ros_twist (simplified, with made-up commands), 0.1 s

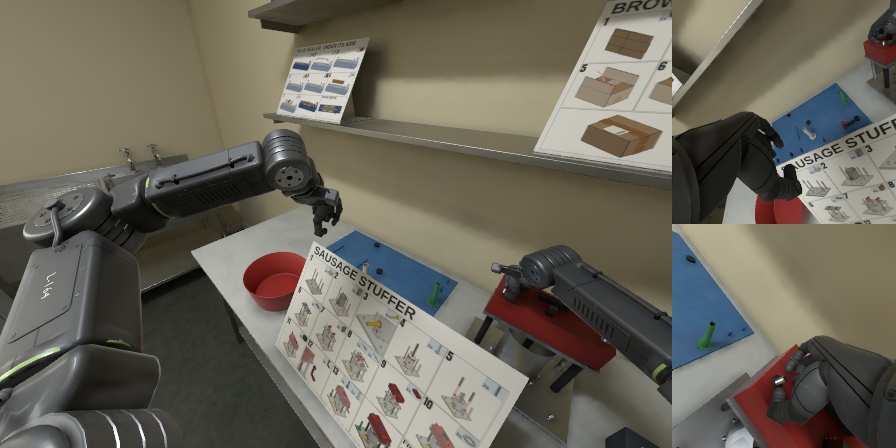R 728 -133 234, 0 0 -100, 100 0 0, 14, tips 14 21 90, 14 58 91, 5 37 61, -9 34 55, -18 33 50. L 493 272 435, 0 0 -100, -100 0 0, 15, tips 14 -20 90, 14 -59 91, 6 -37 63, -8 -34 56, -18 -33 50. Base. Head 30 31. Camera 133 46 712, 74 43 -52, 50 -87 0

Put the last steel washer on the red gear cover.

right_twist: {linear: {x: -0.021, y: -0.005, z: 0.102}, angular: {x: 0.00, y: 0.00, z: 0.00}}
right_gripper: {position: 0.016}
right_thumb: {thumb_x: 0.000, thumb_y: 0.000, thumb_z: 0.000}
right_index: {index_x: 0.000, index_y: 0.000, index_z: 0.000}
right_middle: {middle_x: 0.000, middle_y: 0.000, middle_z: 0.000}
right_ring: {ring_x: 0.000, ring_y: 0.000, ring_z: 0.000}
right_little: {little_x: 0.000, little_y: 0.000, little_z: 0.000}
left_twist: {linear: {x: 0.000, y: 0.000, z: 0.000}, angular: {x: 0.00, y: 0.00, z: 0.00}}
left_gripper: {position: 0.027}
left_thumb: {thumb_x: 0.000, thumb_y: 0.015, thumb_z: 0.000}
left_index: {index_x: 0.000, index_y: -0.015, index_z: 0.000}
left_middle: {middle_x: 0.000, middle_y: 0.000, middle_z: 0.000}
left_ring: {ring_x: 0.000, ring_y: 0.000, ring_z: 0.000}
left_little: {little_x: 0.000, little_y: 0.000, little_z: 0.000}
cmd_vel: {linear: {x: 0.000, y: 0.000}, angular: {z: 0.00}}
head: {pan: 0.00, tilt: 0.00}
